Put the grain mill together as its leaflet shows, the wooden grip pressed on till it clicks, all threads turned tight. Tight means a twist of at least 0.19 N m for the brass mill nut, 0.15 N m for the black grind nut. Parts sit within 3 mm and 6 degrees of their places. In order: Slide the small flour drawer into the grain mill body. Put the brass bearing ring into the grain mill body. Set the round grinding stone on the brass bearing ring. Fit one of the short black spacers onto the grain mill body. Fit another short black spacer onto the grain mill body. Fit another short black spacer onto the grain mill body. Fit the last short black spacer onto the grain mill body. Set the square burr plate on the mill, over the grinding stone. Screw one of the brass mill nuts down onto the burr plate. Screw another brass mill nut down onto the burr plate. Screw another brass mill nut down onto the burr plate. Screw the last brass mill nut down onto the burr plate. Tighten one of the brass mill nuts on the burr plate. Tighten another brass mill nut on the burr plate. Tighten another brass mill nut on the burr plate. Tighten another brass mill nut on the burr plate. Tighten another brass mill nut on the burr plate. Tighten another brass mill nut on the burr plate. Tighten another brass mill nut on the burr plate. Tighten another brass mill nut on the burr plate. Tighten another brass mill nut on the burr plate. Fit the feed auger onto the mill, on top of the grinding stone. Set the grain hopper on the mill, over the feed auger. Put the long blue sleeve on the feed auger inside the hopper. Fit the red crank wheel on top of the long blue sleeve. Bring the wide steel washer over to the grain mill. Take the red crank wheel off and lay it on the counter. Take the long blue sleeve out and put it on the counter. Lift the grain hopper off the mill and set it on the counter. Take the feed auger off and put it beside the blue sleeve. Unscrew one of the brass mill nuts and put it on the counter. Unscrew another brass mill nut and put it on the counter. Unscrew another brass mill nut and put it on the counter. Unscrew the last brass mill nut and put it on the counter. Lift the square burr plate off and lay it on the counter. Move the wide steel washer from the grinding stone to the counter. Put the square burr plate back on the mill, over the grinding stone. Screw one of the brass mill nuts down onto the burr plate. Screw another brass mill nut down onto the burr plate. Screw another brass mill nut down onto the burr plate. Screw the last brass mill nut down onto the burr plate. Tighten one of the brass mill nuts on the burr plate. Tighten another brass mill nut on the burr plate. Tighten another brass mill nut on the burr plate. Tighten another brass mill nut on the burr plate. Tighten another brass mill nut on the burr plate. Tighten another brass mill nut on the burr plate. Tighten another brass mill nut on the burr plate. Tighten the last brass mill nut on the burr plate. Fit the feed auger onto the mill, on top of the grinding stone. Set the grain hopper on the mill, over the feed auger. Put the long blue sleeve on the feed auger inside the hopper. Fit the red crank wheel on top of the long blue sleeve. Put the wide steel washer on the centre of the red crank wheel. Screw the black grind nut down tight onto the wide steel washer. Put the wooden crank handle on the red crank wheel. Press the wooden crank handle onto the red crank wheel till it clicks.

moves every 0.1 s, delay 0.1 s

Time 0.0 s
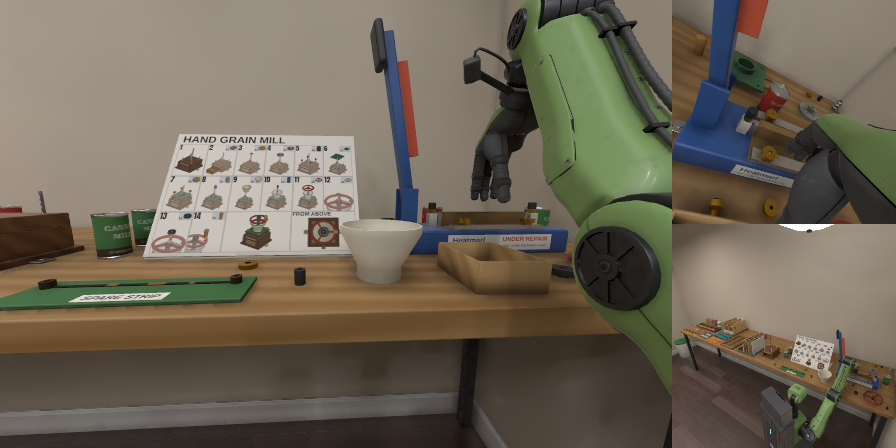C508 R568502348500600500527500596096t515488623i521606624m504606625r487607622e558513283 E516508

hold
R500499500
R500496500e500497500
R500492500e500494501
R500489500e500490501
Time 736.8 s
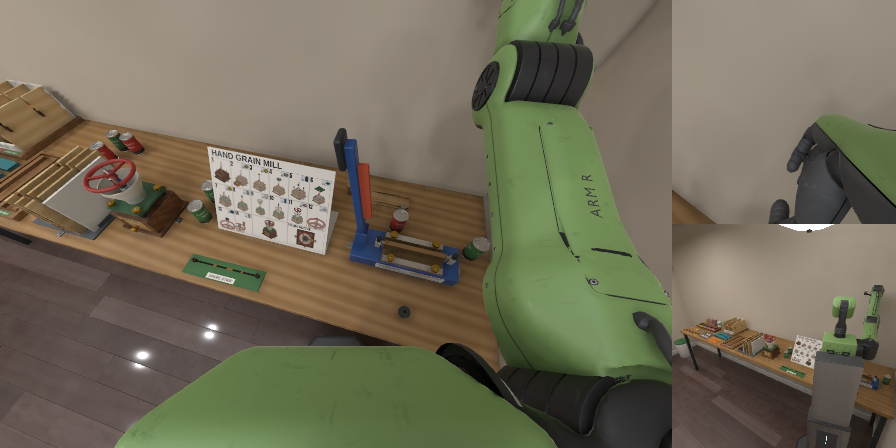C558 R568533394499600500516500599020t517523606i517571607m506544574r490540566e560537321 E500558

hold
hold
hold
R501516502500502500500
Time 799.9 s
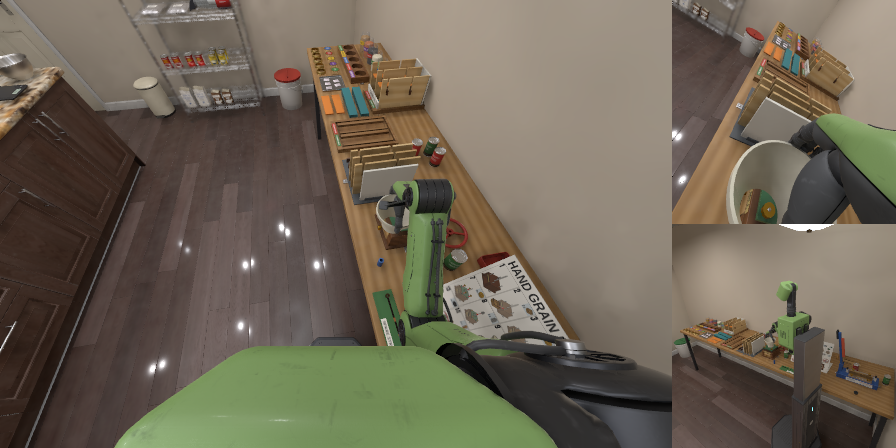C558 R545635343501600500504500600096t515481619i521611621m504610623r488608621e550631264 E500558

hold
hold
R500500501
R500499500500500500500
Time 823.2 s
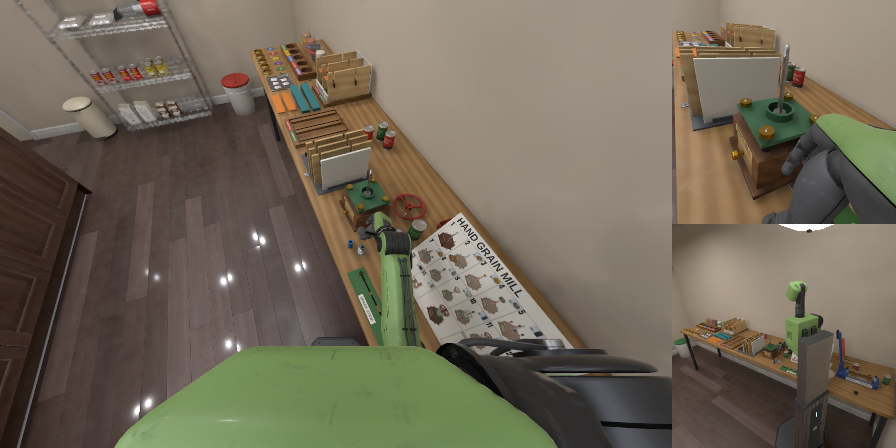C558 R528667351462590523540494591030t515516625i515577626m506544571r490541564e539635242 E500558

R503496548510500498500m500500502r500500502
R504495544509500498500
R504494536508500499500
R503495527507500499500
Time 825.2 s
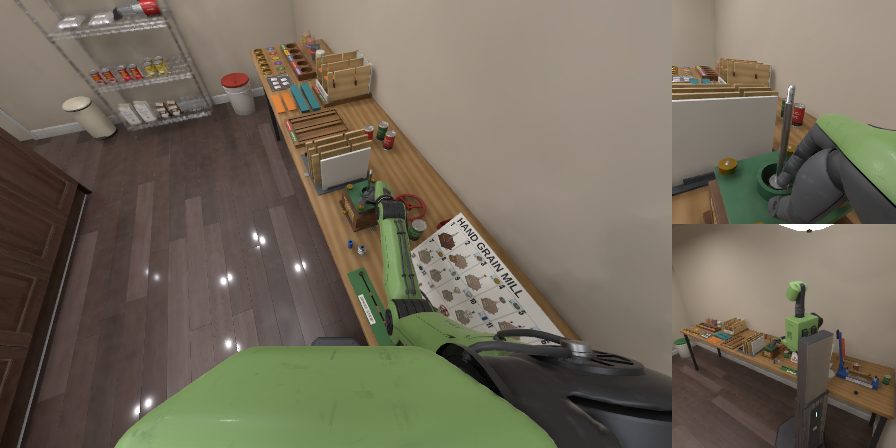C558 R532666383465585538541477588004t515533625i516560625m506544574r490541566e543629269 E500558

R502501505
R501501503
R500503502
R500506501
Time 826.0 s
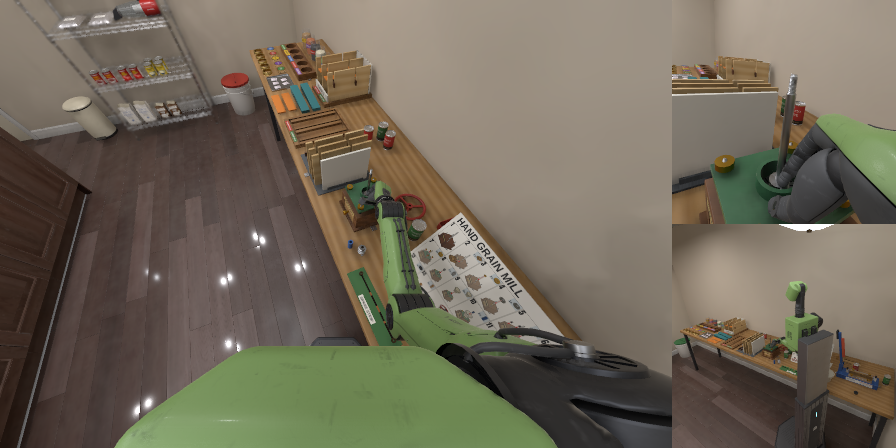C558 R532669385465585538541477588004t515533625i516561625m506544574r490541566e543629271 E500558

hold
hold
R501500501494502503500
R501498502490503504500
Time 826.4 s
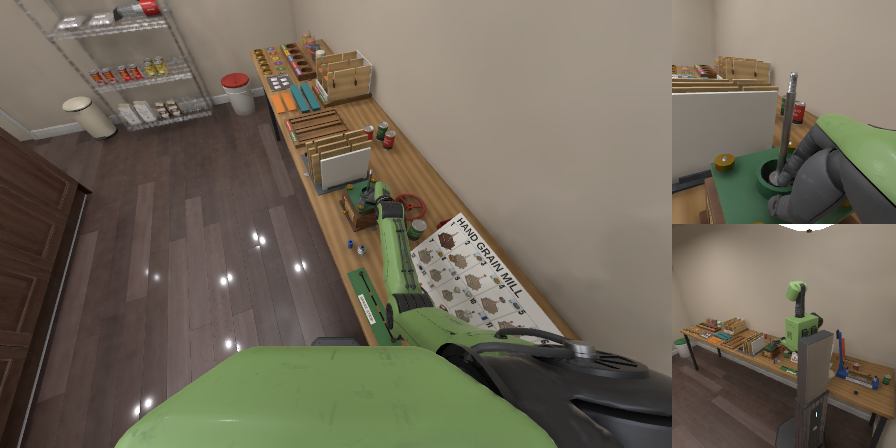C558 R532669385464586536543481588003t515534624i516561625m506544574r490541566e543628273 E500558

R501499502492502503500
hold
R501501500
Ri500501501
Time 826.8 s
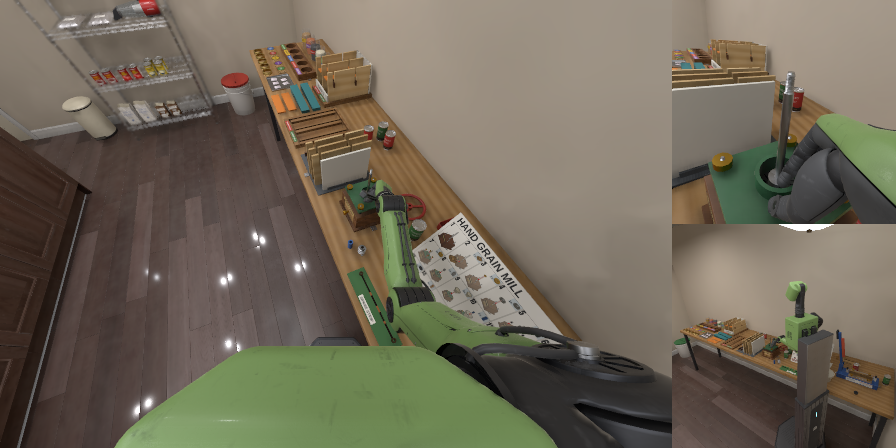C558 R533669385463587531545488589004t515533625i516560625m506544574r490541566e544627275 E500558

hold
hold
Ri499502501
Ri499503501
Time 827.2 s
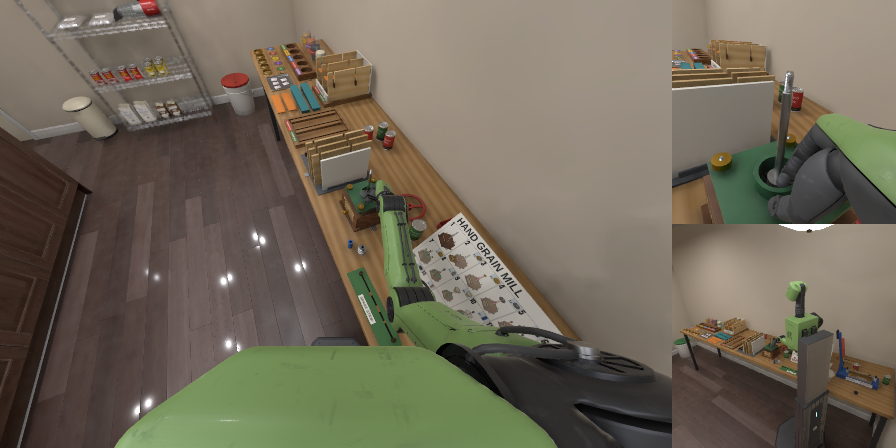C558 R533669385463587531545488589003t515533625i516559625m506544574r490541566e544627275 E500558

hold
Ri499504500
hold
Ri499504500
Ri499504501
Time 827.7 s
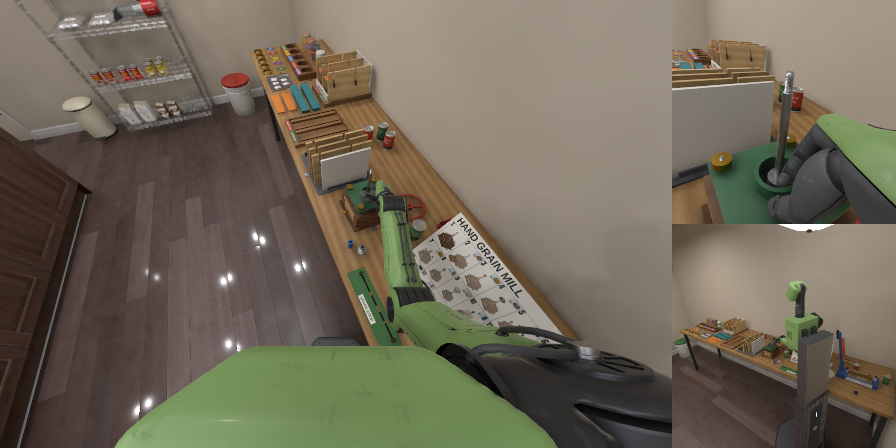C558 R533669385463587531545488589004t515533625i516560625m506544574r490541566e544627275 E500558

Ri499504501
Ri499504501
hold
hold
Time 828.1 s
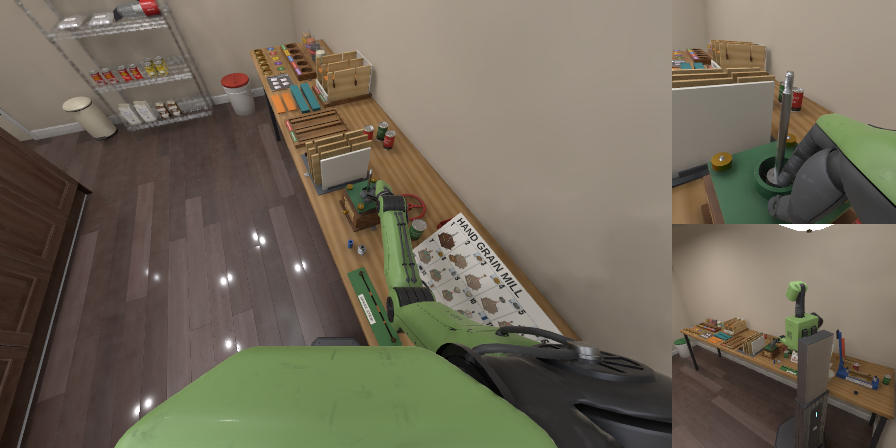C558 R533669385463587531545488589004t515533625i515561625m506544574r490541566e544627275 E500558

hold
hold
R500499500499500501500
R500496500498501501500
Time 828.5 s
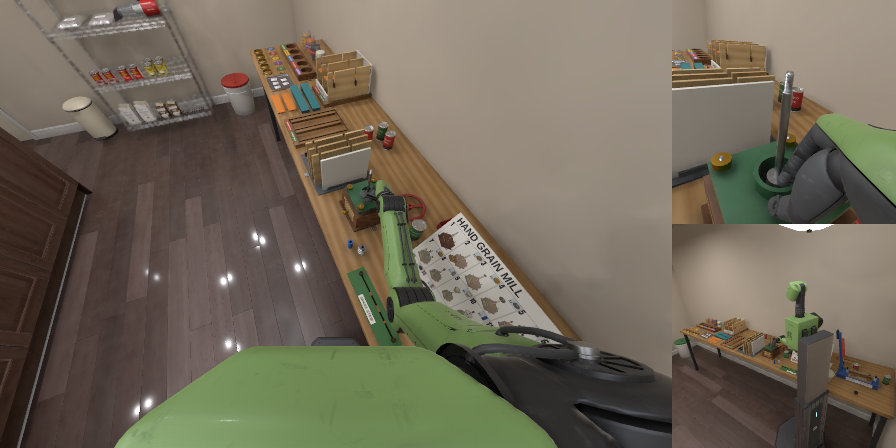C558 R533669385463587531545488589004t515533625i515561625m506544574r490541566e544627275 E500558

R500492501497501502500
R501489501495502502500i500499500
R505488500493504504500i500498500
R509488501492507505500
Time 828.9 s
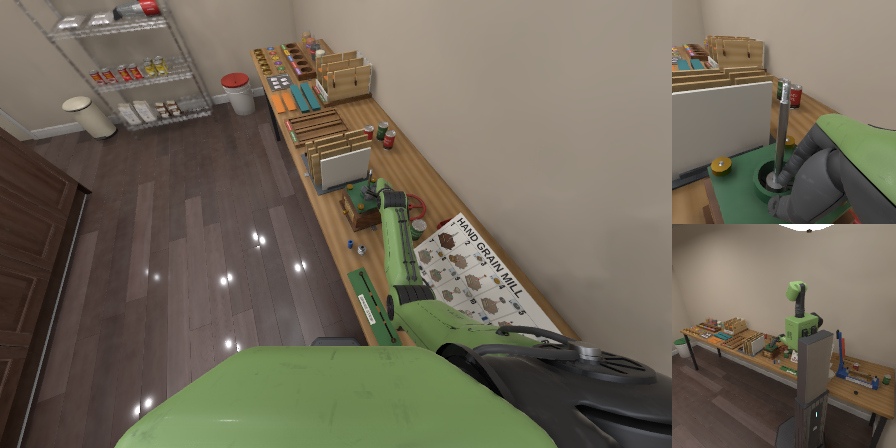C558 R533666385461588528547493588006t515533625i515563626m506544574r490541566e544626276 E500558

R512489504492508505500i500498500
R513491506492508505500
R511494507493508505500
R508496507495507504500
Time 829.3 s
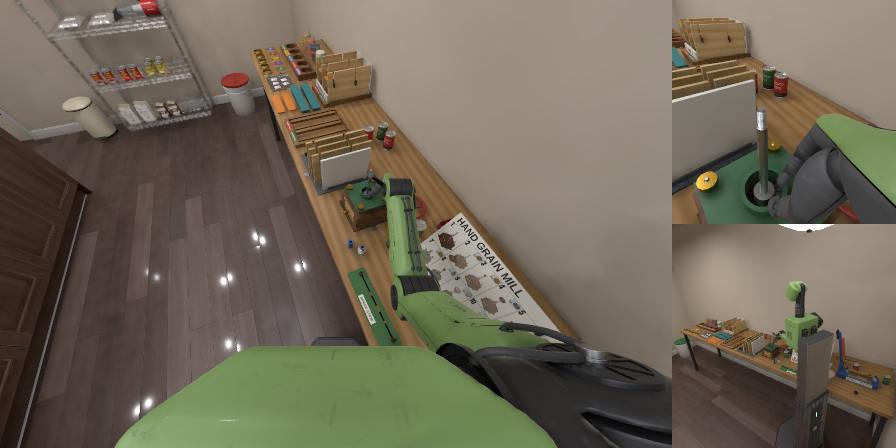C558 R538661387457588522557508581004t515533625i515561626m506544574r490541566e547623283 E500558

R504498505497504502500
R502499502
hold
hold
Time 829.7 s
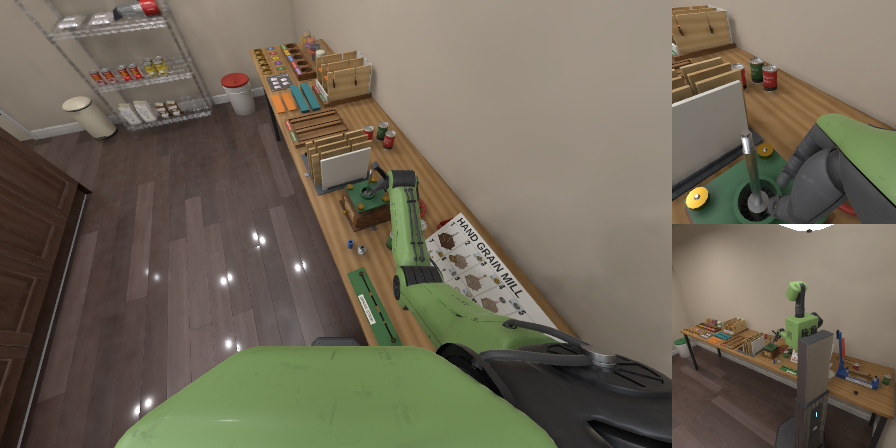C558 R539660388456587520561513578004t515533625i515561626m506544574r490541566e547621285 E500558

hold
R499501498501498499500
R497502496502496497500
R496502495502495497500
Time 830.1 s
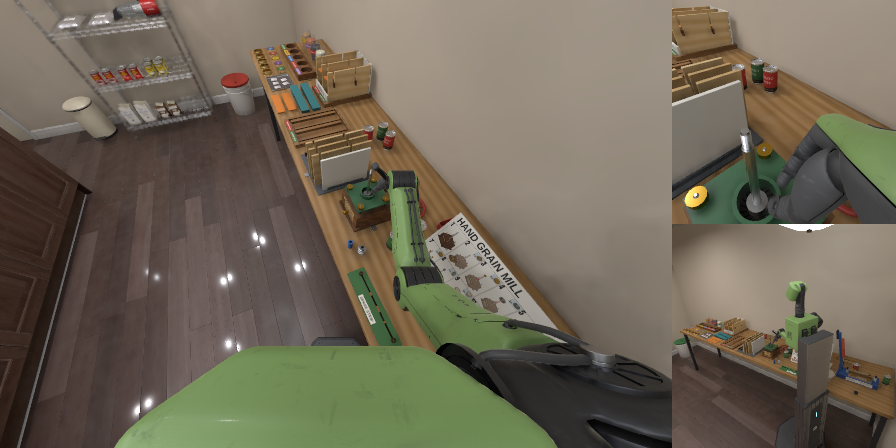C558 R539661388457588520560511579004t515533625i515561626m506544574r490541566e547622284 E500558

R496501495502496497500
R496502496502496498500
R495502497502497498500
R495502497502497499500
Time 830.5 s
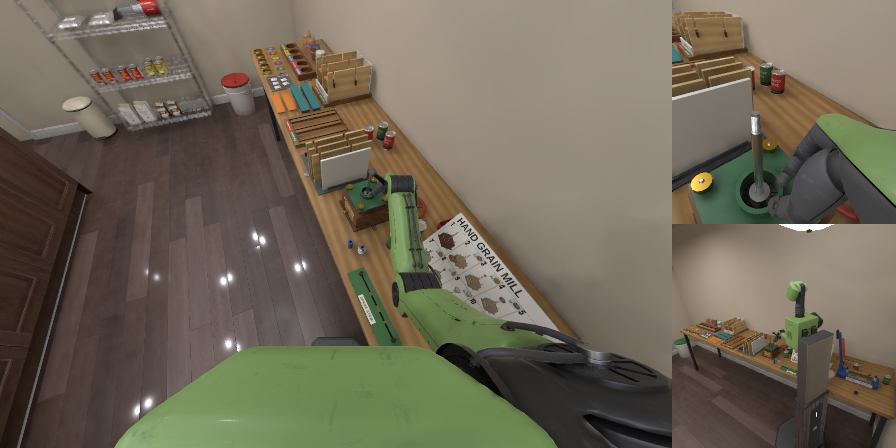C558 R538661386459589520555507583004t515533625i515561626m506544574r490541566e547623282 E500558

R495502497502497499500
R495503497502497498500
R495503498502497498500
R494503499502497499500
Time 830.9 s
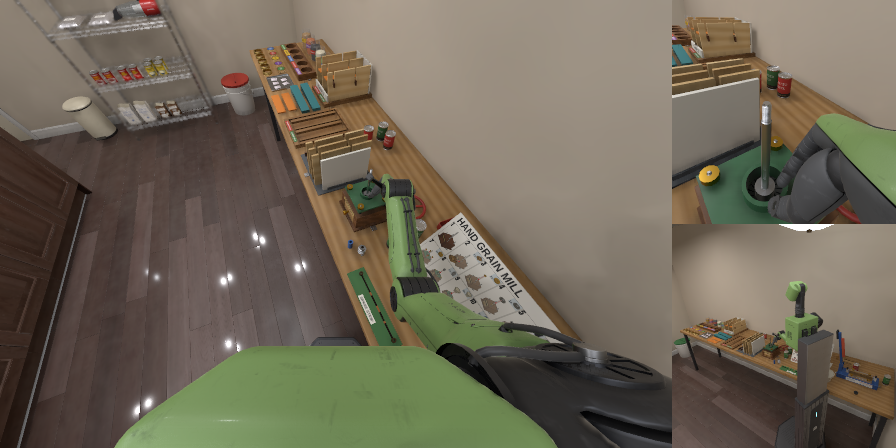C558 R536662385460589521552503585004t515533625i515561626m506544574r490541566e546625280 E500558

R494503500503498499500
R495504500503497499500
R496504500502497498500
R496504501502498499500
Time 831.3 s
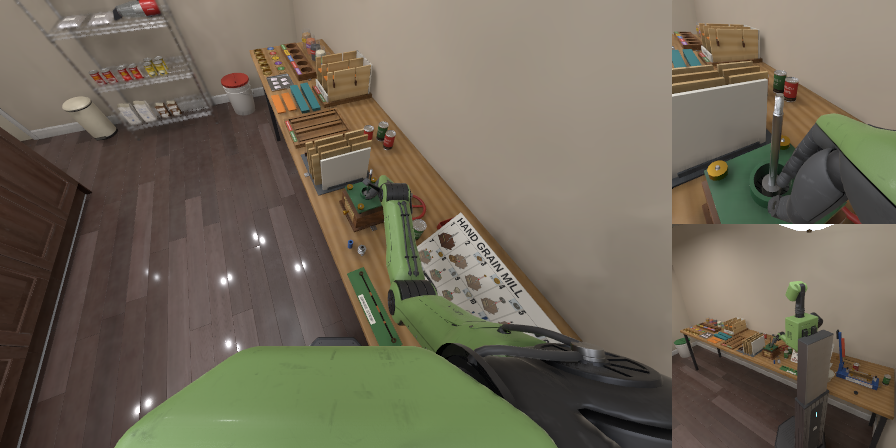C558 R534664385461589523548499588004t515533625i515561626m506544574r490541566e544625278 E500558

R496504501502498499500
R497505501502498499500
R498505501
R499506500
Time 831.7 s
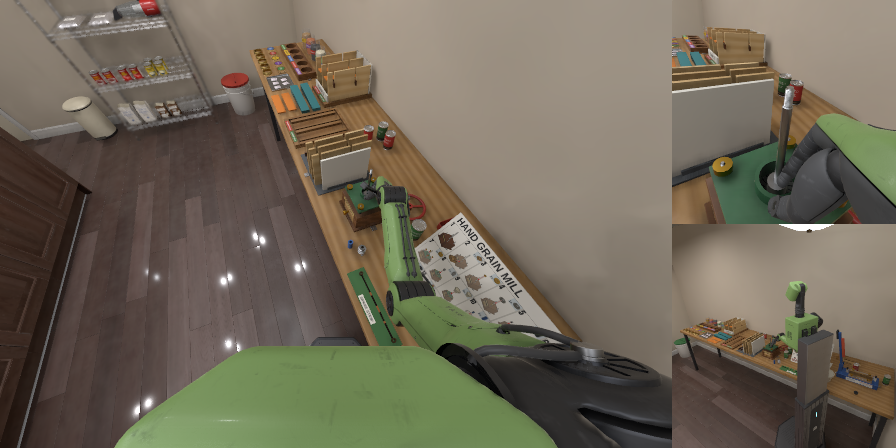C558 R533666385462589525546495589004t515533625i515561626m506544574r490541566e544626278 E500558

R500505500
R501504500
hold
R500501500
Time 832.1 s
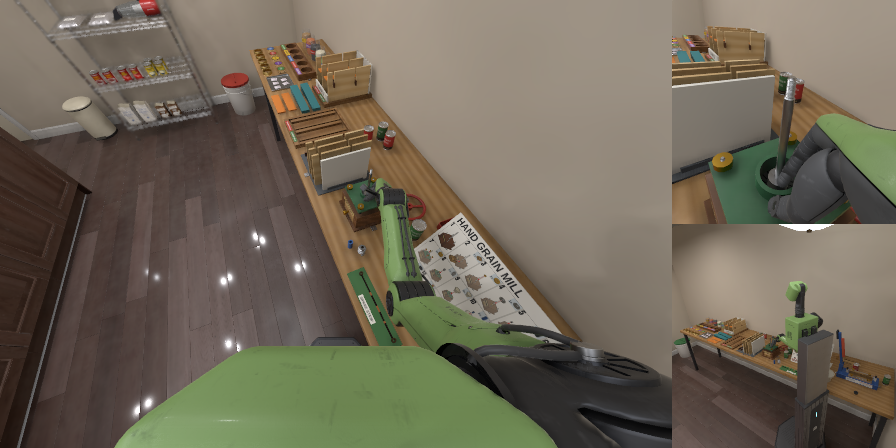C558 R532668385462589525546495589004t515533625i515561626m506544574r490541566e543626278 E500558

hold
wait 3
R500500499
hold
R500501498
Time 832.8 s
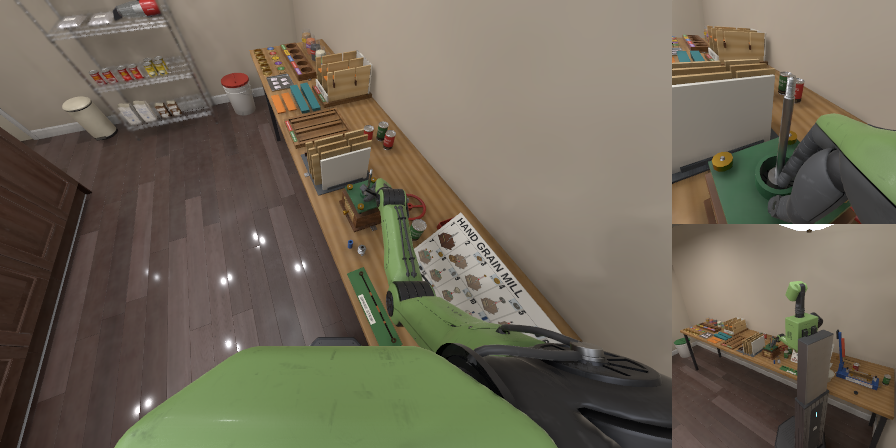C558 R532668385462589525546495589004t515533625i515561626m506544574r490541566e543626277 E500558

hold
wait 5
R499500499
hold
hold
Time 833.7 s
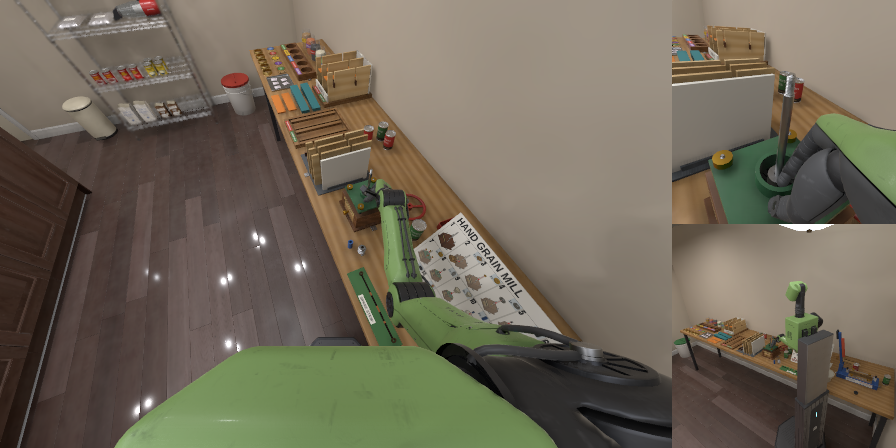C558 R532668385462589525546495589004t515533625i515561626m506544574r490541566e543626277 E500558

R500500499
hold
Ri500500499
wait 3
R500501500
hold
R500501500
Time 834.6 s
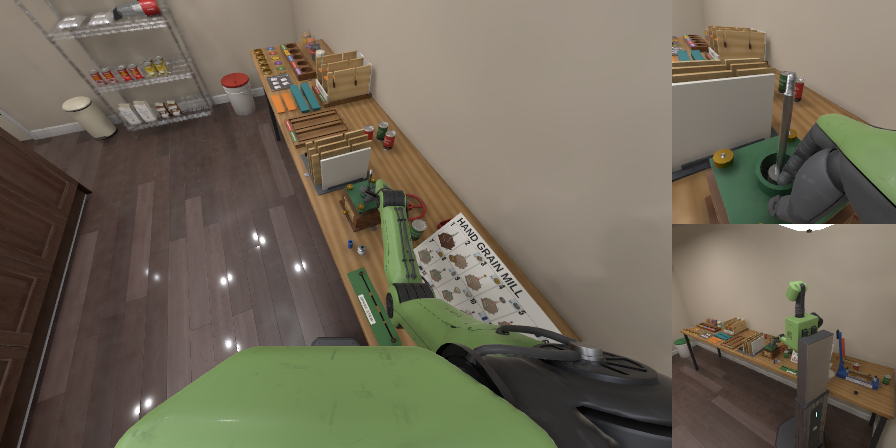C558 R532668384462589525546495589004t515533625i515561625m506544574r490541566e543626277 E500558

hold
R499501499
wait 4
R500500499
R500500498
R501500498
Ri500498500
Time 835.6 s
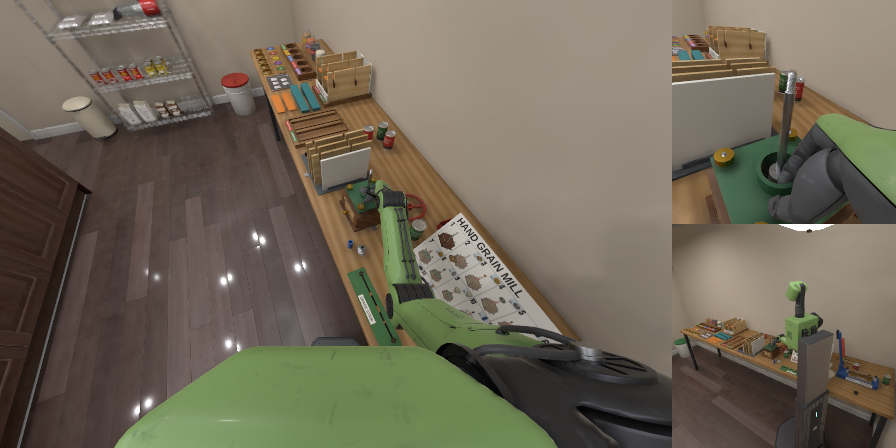C558 R532669384461589525546495589005t515533625i515562625m506544574r490541566e543626276 E500558

R500500499
R499500500i500497500
R500499499
R501499499i500496500
Ri500496499
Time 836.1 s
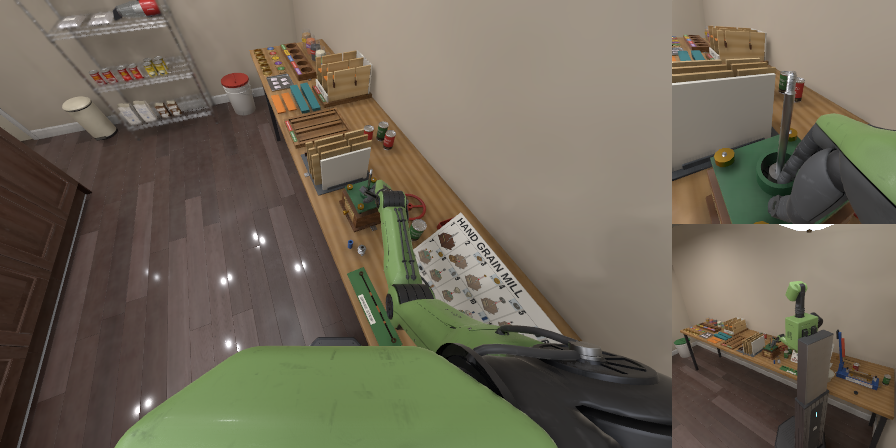C558 R532668384461589525546495589005t515533625i515562626m506544574r490541566e543626276 E500558

R499500500
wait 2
R500499499
hold
Ri501496499
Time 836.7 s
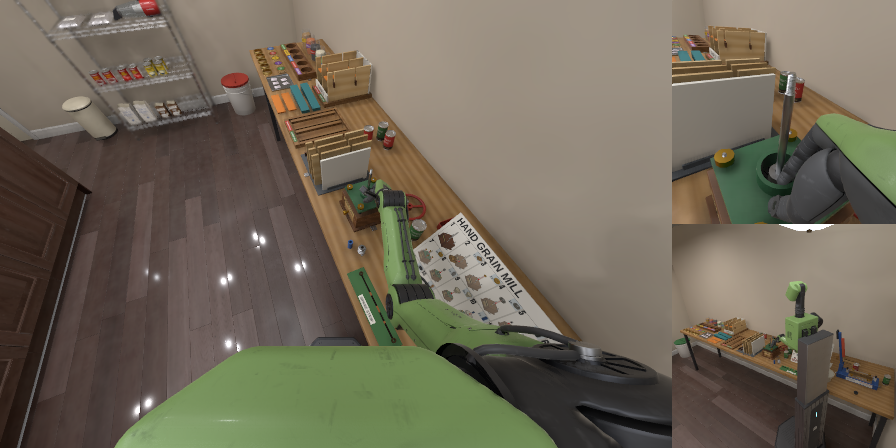C558 R532668384461589524546495589004t515533625i516561625m506544574r490541566e543626276 E500558

Ri501496498
hold
R501499499
Ri500497499
R500498499
R499498499
R500498499
R501497499
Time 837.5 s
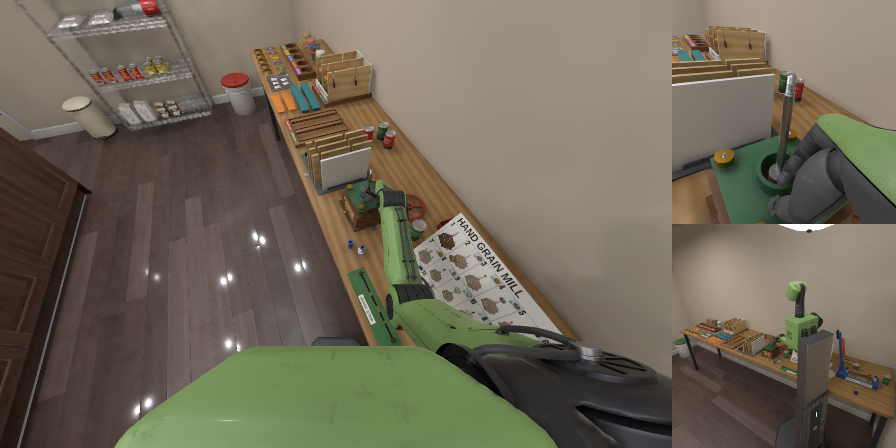C558 R532668384461589524546495589004t515533625i516561625m506544574r490541566e543626276 E500558

hold
R500498499
R499499499
hold
